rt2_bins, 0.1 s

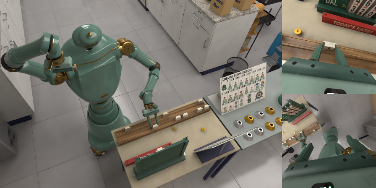R 338 -221 633, 5 -1 -100, -43 -90 -2, 110. L 503 199 64, 70 -12 -70, -17 -98 0, 43. Base. Camera 1067 -273 1364, -51 33 -79, 54 84 0

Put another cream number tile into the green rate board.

0 128 128 128 128 128 128 0 128 128 126 128 128 128 156 128 128 128
